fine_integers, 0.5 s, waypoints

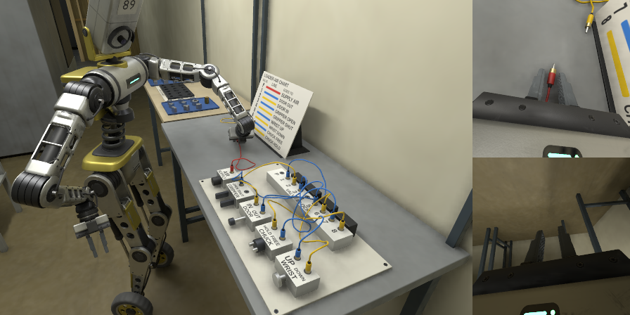R 45 -347 705, 38 -44 -81, 76 65 0, 26. L 473 234 895, -24 71 -67, 95 32 0, 24. Base. Camera 603 -1008 1491, -10 87 -49, 99 11 0
4459,-34681,70466,10628,23247,-3377,2557,47288,23421,89544,-13924,-19354,-6232,2375,0,0,0

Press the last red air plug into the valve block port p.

4427,-34645,70477,10781,23214,-3444,2557,47274,23425,89369,-13968,-19363,-6190,0,13,7,2
